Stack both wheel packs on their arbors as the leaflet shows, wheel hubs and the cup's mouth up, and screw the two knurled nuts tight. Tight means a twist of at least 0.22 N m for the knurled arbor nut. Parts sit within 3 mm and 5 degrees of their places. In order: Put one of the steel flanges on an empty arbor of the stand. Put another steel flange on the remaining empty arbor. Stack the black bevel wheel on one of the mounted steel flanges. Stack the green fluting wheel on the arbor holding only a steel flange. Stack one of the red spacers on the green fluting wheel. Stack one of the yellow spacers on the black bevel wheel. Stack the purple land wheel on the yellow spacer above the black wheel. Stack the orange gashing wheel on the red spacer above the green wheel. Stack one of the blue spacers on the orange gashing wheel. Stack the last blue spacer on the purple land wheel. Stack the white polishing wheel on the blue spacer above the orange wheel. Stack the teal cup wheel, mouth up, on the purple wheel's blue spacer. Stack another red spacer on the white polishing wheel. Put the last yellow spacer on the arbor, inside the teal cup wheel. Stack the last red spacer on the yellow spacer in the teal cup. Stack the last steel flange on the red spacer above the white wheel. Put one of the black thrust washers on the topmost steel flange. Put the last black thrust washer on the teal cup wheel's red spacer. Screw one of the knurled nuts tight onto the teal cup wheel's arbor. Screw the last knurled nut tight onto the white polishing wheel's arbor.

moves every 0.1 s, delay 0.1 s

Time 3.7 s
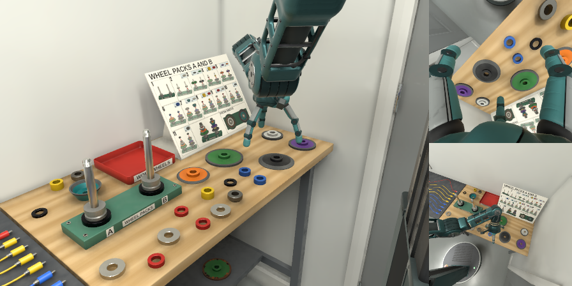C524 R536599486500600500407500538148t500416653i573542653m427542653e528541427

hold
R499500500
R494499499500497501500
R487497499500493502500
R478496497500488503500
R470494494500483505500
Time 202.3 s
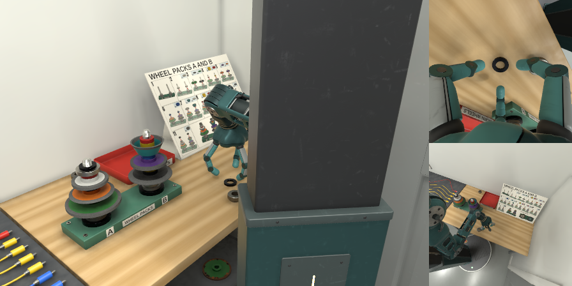C524 R509625476500600500459500409057t500463644i532518643m468518643e550564415

R500518501t500502497i497498495m504498495
R501515500i496498497m504498497
R501512500t500501498i496498498m504498498
R500508500t500502497i497498499m504498499
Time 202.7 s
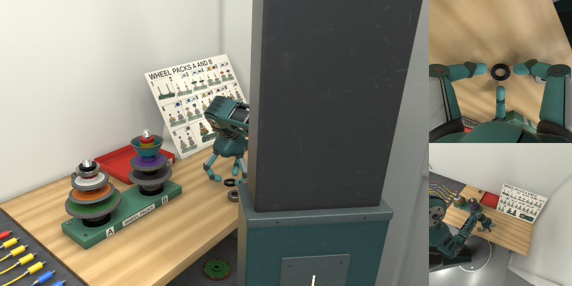C524 R509632476500600500459500409048t500466639i527516637m473516637e550564415

R500505500t500503498i495497500m505497500
Rt500504499i495497500
Rt500504500i495497500m504497500
Ri495497500m505497500
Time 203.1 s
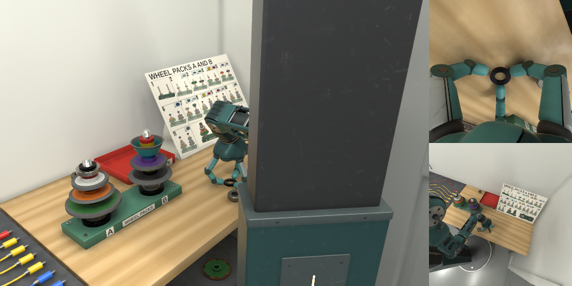C524 R509634476500600500459500409038t500469637i522513637m477513637e549564415

Rt500504500i499500500m501500500
Rt500505500
Rt500502499i497498498m503498498
Rt500504497i492495495m509495495
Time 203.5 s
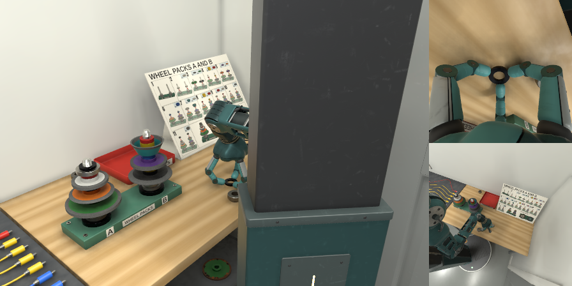C524 R509634476500600500459500409033t500473637i520512636m479512637e549564415

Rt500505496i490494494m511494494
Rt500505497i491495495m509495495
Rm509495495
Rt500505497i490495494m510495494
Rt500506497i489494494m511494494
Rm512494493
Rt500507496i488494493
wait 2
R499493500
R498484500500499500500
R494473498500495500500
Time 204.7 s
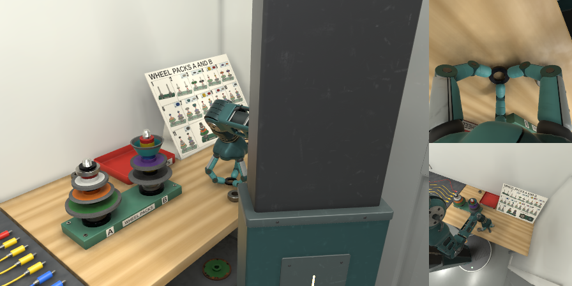C524 R509631476500600500460500408032t500473636i520511636m480512636e550564415

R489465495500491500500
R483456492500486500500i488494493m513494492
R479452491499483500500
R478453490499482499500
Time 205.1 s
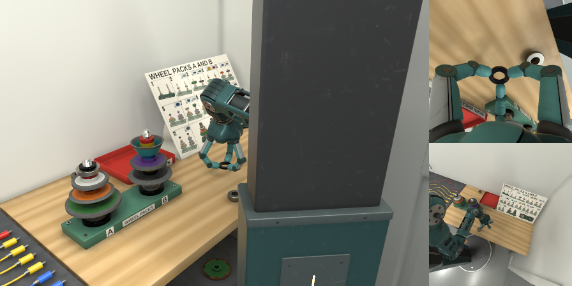C524 R502614473500600500477500403032t500473636i520511636m480512636e551564417

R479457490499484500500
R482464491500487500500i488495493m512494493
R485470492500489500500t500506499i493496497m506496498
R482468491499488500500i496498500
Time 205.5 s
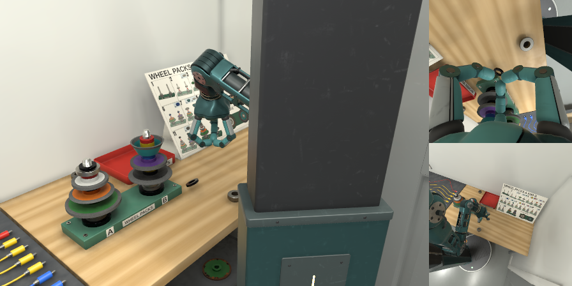C524 R495598469500600501496501400010t500481632i509505630m491505629e548565422

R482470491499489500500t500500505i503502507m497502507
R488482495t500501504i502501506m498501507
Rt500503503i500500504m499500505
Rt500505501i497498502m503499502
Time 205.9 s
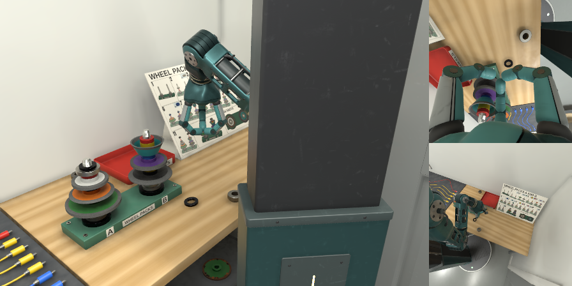C524 R490591467500600500506500400010t500484636i510506636m490506636e543566425

R501500500500500500500t500505500m504498500
Rt500505500i496498500m504498500
Rt500501500i501501500m499500500
R497496497t500494500i508505499m492505499
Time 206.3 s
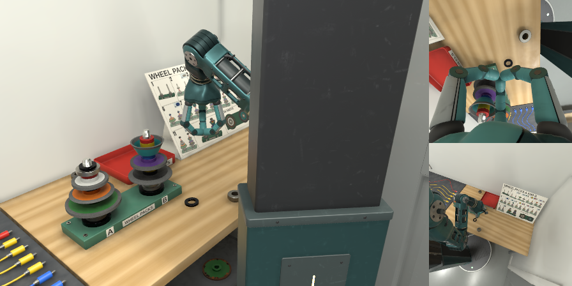C524 R491590467500600500506500400002t500489636i507504637m492504637e543566425

R494490493499499500500t500487500i513508499m487507499
R488489486499498501500t500484501i516509500m484509500
R484492478500498500500t500483502i517510503m484509503
R483502475500498500500t500485507i516509510m484509510
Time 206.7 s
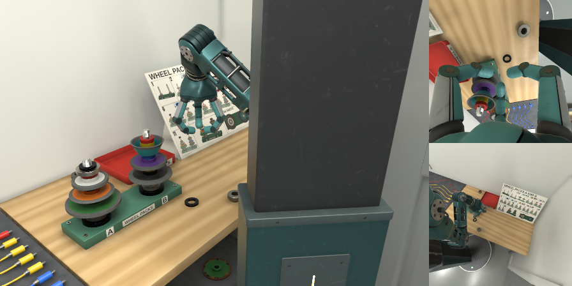C524 R486587461500600500508500400038t500472637i523513637m477513637e540566427

R485512477t500490508
R489527481
R492538484t500498503i502501502
R496547489t500497502
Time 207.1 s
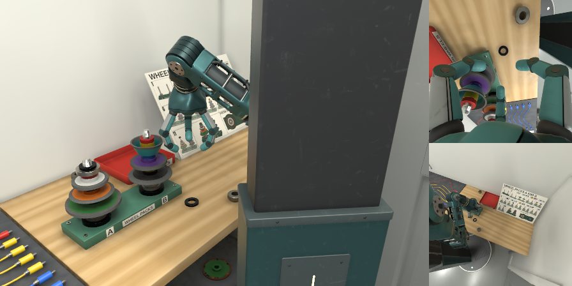C524 R481596453500600500509500400062t500462645i534520646m466520646e543566428

R500551493t500499500
R503549497500501501500
R504544500500502501500t500501499
R504535501t500499501
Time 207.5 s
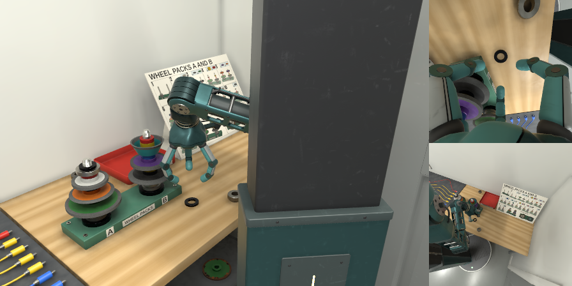C524 R482616451500600500508500400062t500461646i535520646m466520646e549565428

R502525501500501500500t500499501
R501513500
R500505500
hold
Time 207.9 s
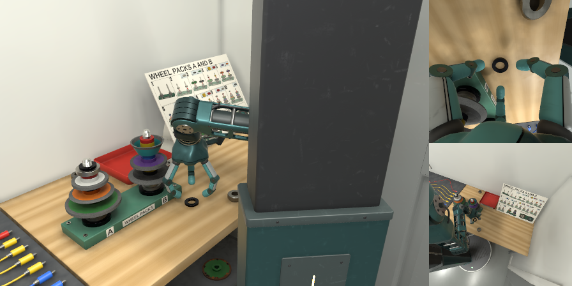C524 R483623451500600500507500400063t500460647i535520646m466520646e550565428

hold
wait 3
R499507500t500503497i497498495m503498495
R499514500t500506493i496497493m504497493
R499518500i496498493m504498493
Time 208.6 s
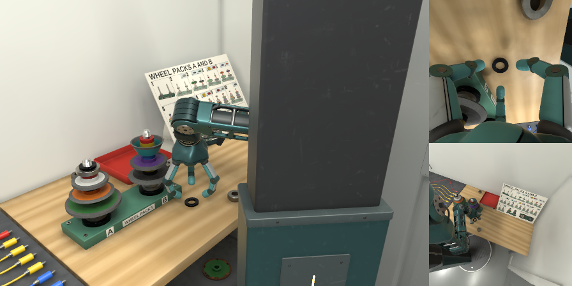C524 R482625451500600500507500400059t500462645i532519644m468519644e549565428

R499518500i496498494m504498494
R500515500t500501498i496498496m504498496
R500512500t500501498i496498498m504498498
R500508500t500502497i496498500m504498500
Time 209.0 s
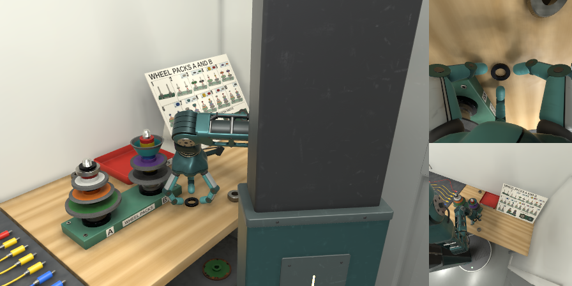C524 R482632451500600500507500400048t500466639i527516637m473516636e549565428

R500505500t500503498i496497500m504498500
Rt500503499i496497500m504498500
Rt500504500i495497500m504497500
Rt500503500i495497500m504498500
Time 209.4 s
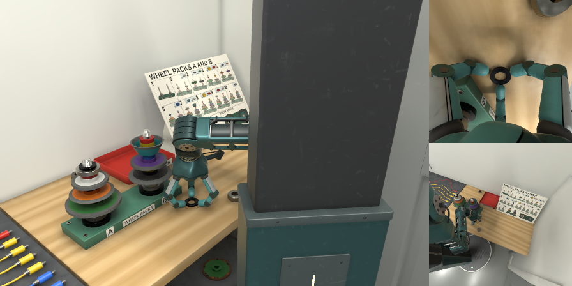C524 R482634451500600500507500400039t500470637i523513637m477513636e548565428

Rt500505500i498499500m504498500
Rt500505500i501500500m499500500
Rt500501499i497498499m502499499
Rt500503497i492495495m507496496
Rt500506496i488493493m512493493
hold
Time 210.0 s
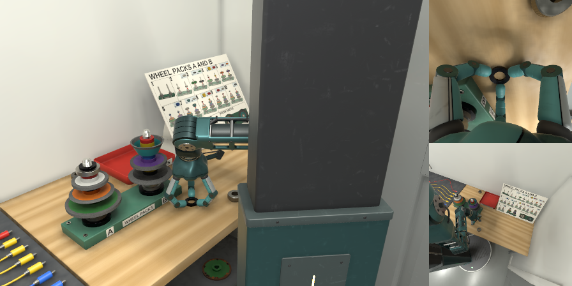C524 R482634451500600500507500400032t500473636i520511636m479512636e548565428

Rt500506497i490495494m510495494
Rm511494494
Ri489494493m511494493
R500499500t500507497i488494493m512493493
R500492500
R500481500500499500500
R501466501500495500500
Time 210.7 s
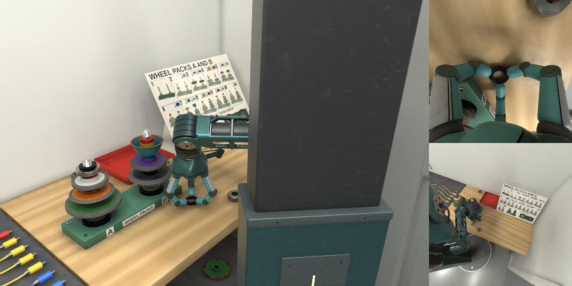C524 R482630451500600500507500400032t500473636i519511636m480512636e549565428

R502454502500491500500
R502445502500488500500
R501442502500487500500
R498441503500487500500
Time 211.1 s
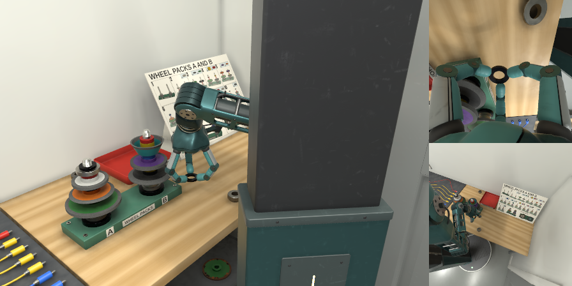C524 R483609452500600500522500403032t500473637i519511636m480512637e551565427

R495442503500488500500
R489445504500490499500
R482450505500492499500
R472461507499493499500
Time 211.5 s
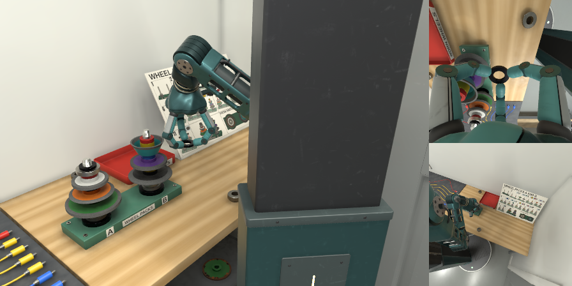C524 R479587453500600500536500407032t500473637i519511636m480512637e539566428

R464473509499493499500
R456485511500493500500
R453494511500493500500
R461501509500495500500
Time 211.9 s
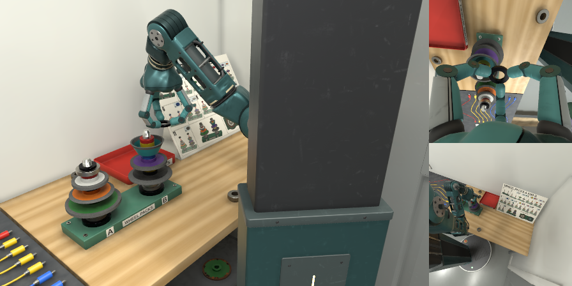C524 R462579457500600500545500411032t500473637i519511636m480512637e519565432

R474504506500497500500
R487504503
hold
hold
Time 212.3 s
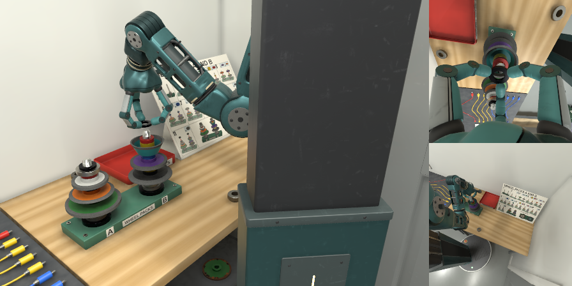C524 R455581458501600500548499412032t500473637i519511636m480512637e514564433

R501500500500500501500
hold
R500501500
R501506499t500508496i489495494m512494492
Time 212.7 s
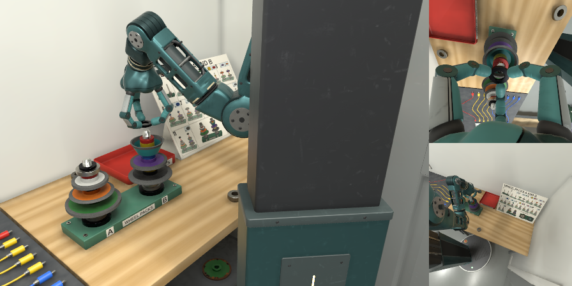C524 R455581458500600500548500412032t500473637i519511636m480512637e514564433

R502511498i489495494m512494492
R502514498i489495494m512494492
R501514499t500508495i489495493m512494492
R500513499i489495493m512494492
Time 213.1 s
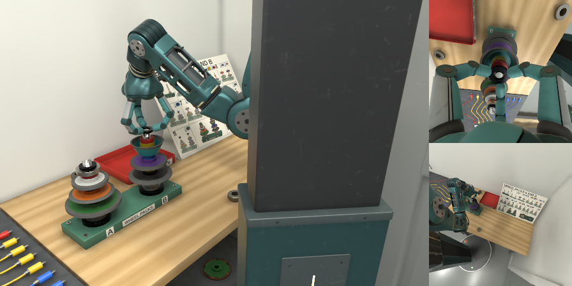C524 R456586458500600500548500412032t500473637i519511637m480512636e518565432

R500510500i489495493m512494492
R500506500i489495493
Ri489495494m512494492
Ri488495494m512494492
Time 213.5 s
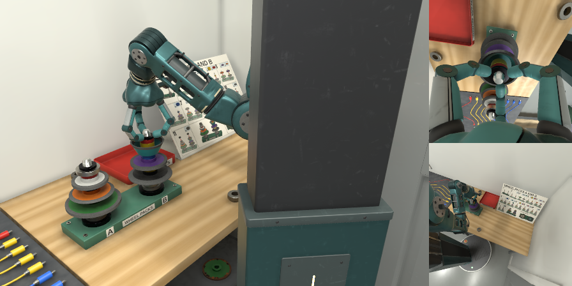C524 R456589458500600500548500412032t500473636i519511637m480512636e519565432

Ri488495494m512494492
Rt500506497i491496495m510495494
Rt500502499i497499498m503498498
R500499500t500499500i501500500m499500500
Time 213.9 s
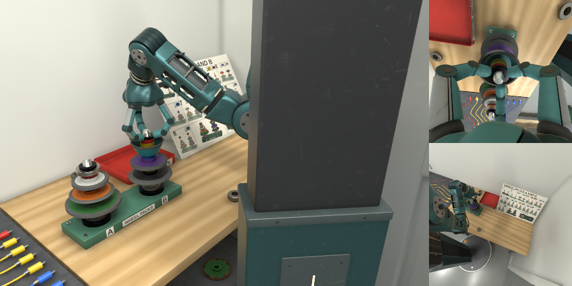C524 R456589458500600500548500412032t500473636i519511637m480512637e519565432

R500496500t500498500i501501500m499501500
R500493500t500498500i502501500m498501500
R500491500t500496500i506504500m495503500
R500490500t500493504i510506503m491505503
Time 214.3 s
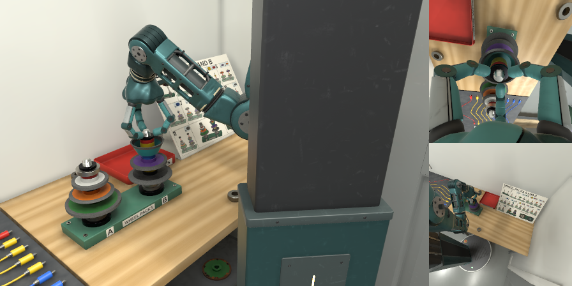C524 R456586458500600500548500412037t500471636i521512637m478513637e518565432

Rt500495502i508505502
Rt500497502m495503502
hold
hold
Rt500498502i502501502m498501502
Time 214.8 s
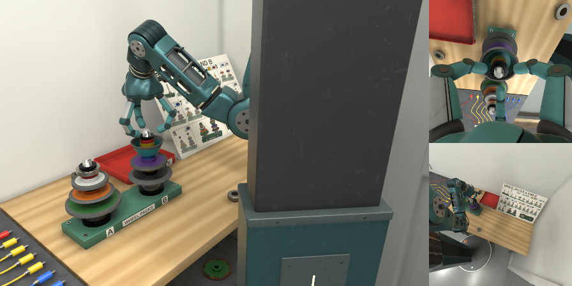C524 R456585458500600500548500412052t500466639i529517639m470517639e517565432

Rt500487509i511507509m489506509
Rt500472513i527516514m473515514
Rt500458511i537521511m463521511
Rt500465504i532519504m468518504
hold
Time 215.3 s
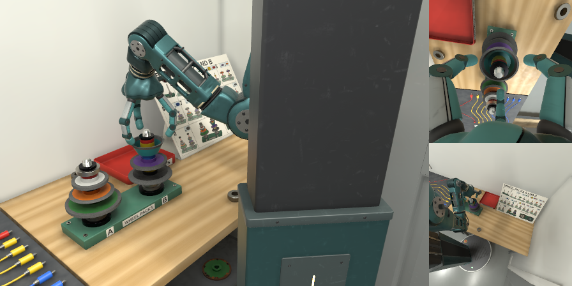C524 R455585458500600500548500412124t500430654i561535654m439535654e517565432

Rt500491499
hold
hold
R501498500t500501500i499500500
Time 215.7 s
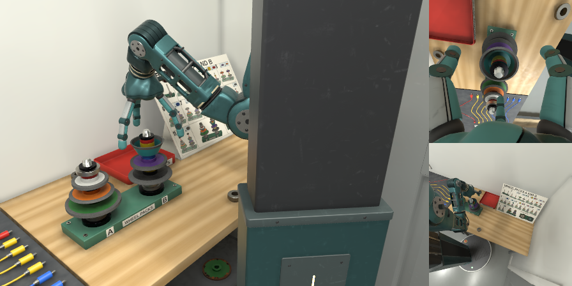C524 R455585458500600500548500412148t500415653i573542652m428542653e517565432

R502493500t500512500i494497500m505497500
R506488501500501500500i490494500m510494500
R516487504500504500500t500510499i490494500m510494500
R529489506500508500500t500507499i490494499m509495499
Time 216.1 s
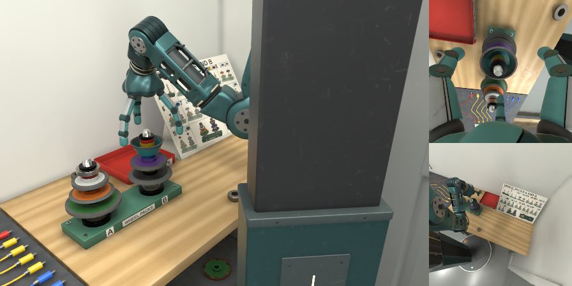C524 R457581458500600500547500412133t500426653i565537653m435538653e517564433

R542494507500512500500i490494500m509495500
R549500507500514500500t500505500i490494500m510494500
R551509504500514499500t500505500i489494500m510494500
R549518501500515499500t500507500i490494500m510494500
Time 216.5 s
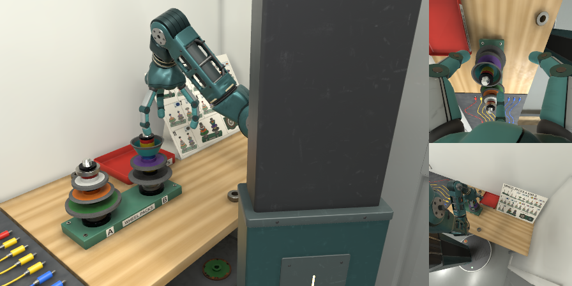C524 R474580461499600500531500405110t500433652i553530652m446531653e530566430

R543528497500514499500t500508500i490494500m510494500
R539535494501514499500t500509500i489494500m510494500
R537539491501513499500t500509500i490494500m510494500
R535540491500512500500t500509500i496498500m504497500
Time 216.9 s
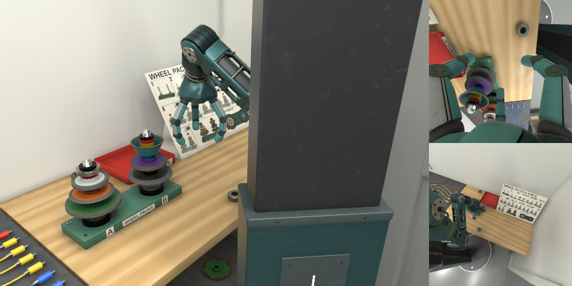C524 R492592460500600500512500401085t500443652i540523652m458524653e552565423

R534541491500512500500t500508500i497498500m504497500
R533541491500512500500t500511500m503498500
R529539492500511500500t500502500i496498500m504498500
R523537494500509500500t500506499i490494498m511494498
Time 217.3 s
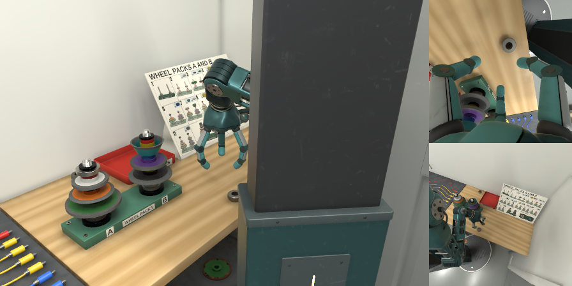C524 R506608457500600500495500400070t500455653i536521652m463521653e568559418

R515529497t500504500i499500500m501500500
R508521498500503500500t500506499i496498499m504498499
R502510499t500502501i505503501m495503501
Rm497502500
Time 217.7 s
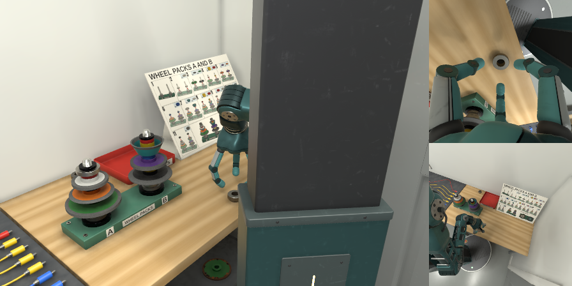C524 R511619455500600500487500401059t500460652i532518652m468518652e571557416

R500500500
hold
hold
hold
hold
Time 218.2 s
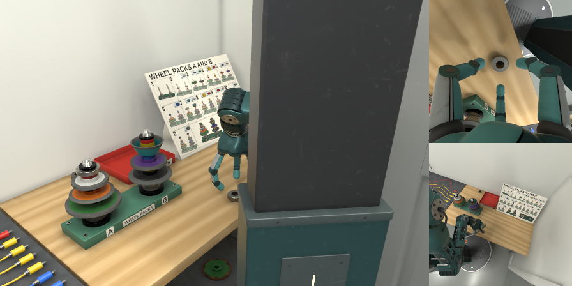C524 R511620455500600500487500401065t500459653i535520653m465520652e571557416

R500506501t500506499i496497500m504498500
R500512501
R500515501t500506500i496497500m504498500
R500515500t500505500i496497500m504498500
R500513500t500505500i496497500m504498500
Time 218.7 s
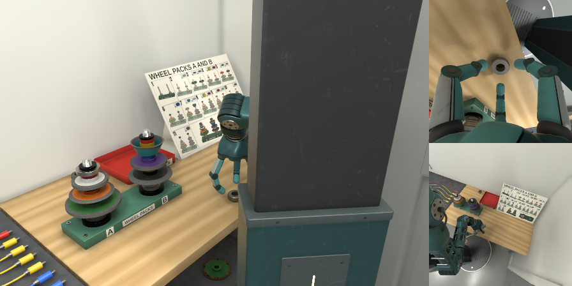C524 R511624456500600500487500401055t500466652i531518652m469518652e571558416

R500510500t500505500i496497500m504498500
R500507500t500505500i496497500m504498500
R500504500t500505500i496497500m504498500
R499502500t500505500i496497500m504498500
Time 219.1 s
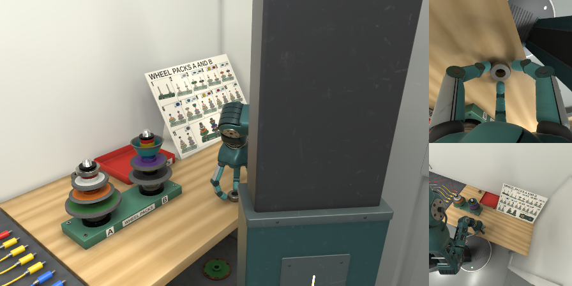C524 R511628456500600500487500401043t500472652i526515653m473516652e570558416

Rt500502500i496497500m504498500
Rt500499500i496497500m504498500
Rt500501500i499499500m501500500
Rt500508497i492495496m507496497
Rt500514495i484491492m515491493
Rt500517493i479488489m520488490
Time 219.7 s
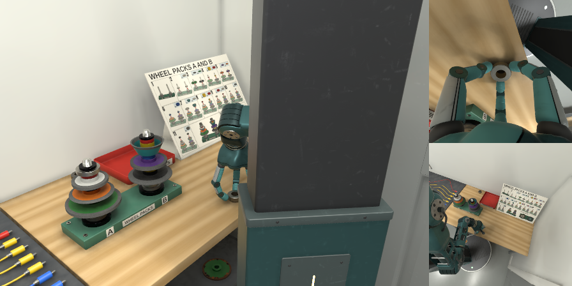C524 R511629456500600500487500401036t500475652i523513652m476514652e570558417

hold
hold
R500492500
R499484501500499500500
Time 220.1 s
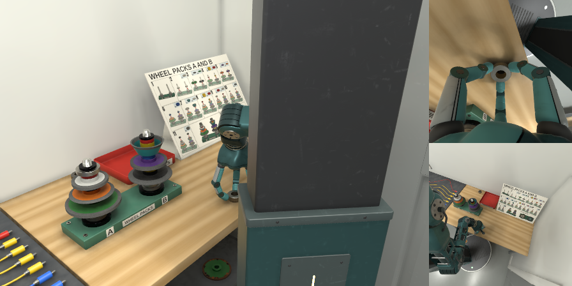C524 R511628456500600500487500401034t500476652i522513652m477513652e570558416

R493475504500495500500
R486469507500490500500
R478462512501486500500
R474458514500483500500
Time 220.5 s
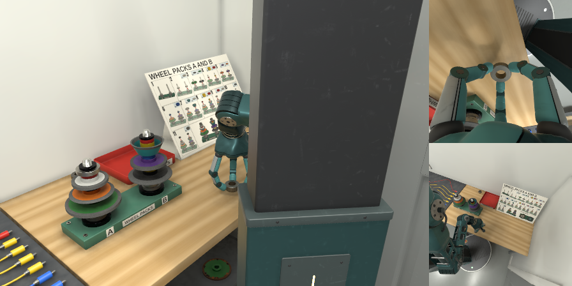C524 R507618457500600500497500400034t500476652i522513652m477513652e567559416

R472458515500481500500
R474462514500482500500
R479470512500485500500
R484475510500488500500
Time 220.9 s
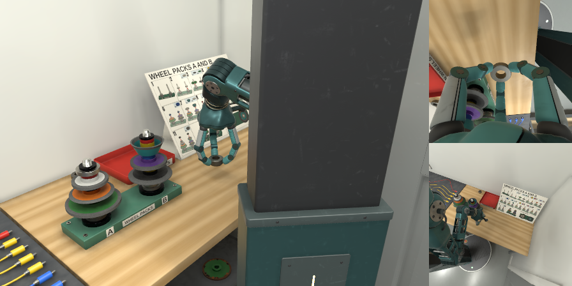C524 R496601463500600500522500402034t500476652i522513652m477513652e556563418

R483474511500488500500
R478468513500486500500
R472463514500484500500t500516493i480490490m520489490
R467462512500482500500
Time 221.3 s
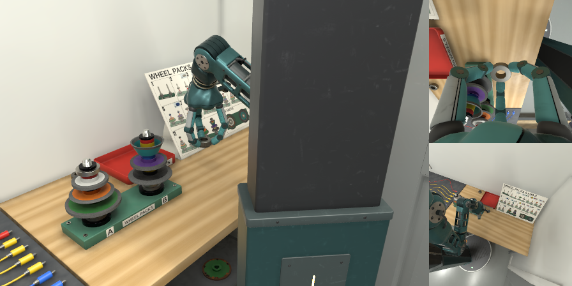C524 R488590467500600500539500408034t500476652i522513652m477513652e542566425

R464466506500480500500i480490490m520489490
R463472499500480500500i480490490m520489490
R462480492500481500500i480490490m520489490
R461486485500481500500i480490490m520490490
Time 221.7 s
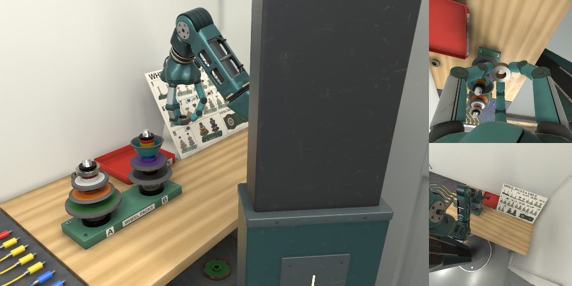C524 R473577469500600500563500422034t500476652i522513652m477513652e524566434

R462493480500481500500i480490490m520490490
R464498479499483500500i480490491
R472502482499487501500i480490491
R481504487499491501500i480491491
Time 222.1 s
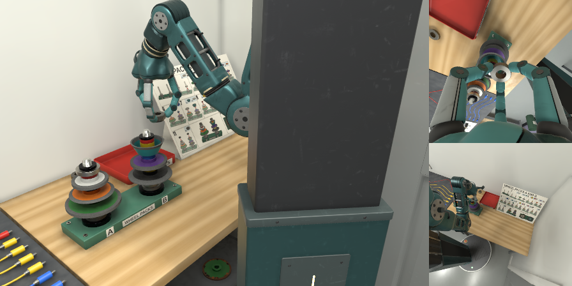C524 R458574461501600500580500441034t500476652i522513652m477513652e515564435

R491503493i480491490m520490490
Ri480491490m520490490
R500500500500500501500i480491490m520490490
Ri480491491m520490491
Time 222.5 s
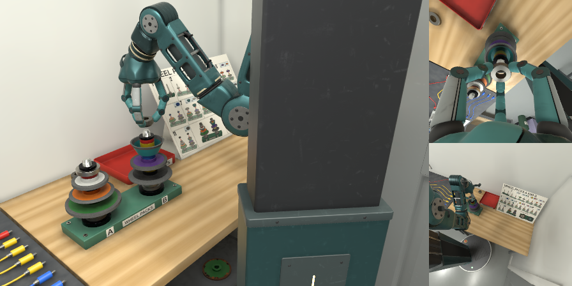C524 R455576458500600500584500445034t500476652i522513652m477513652e515564435

Ri480491491m520490491
Ri480491490m520490490
R500504501i480491490m520490490
R500509502i480491490m520490490
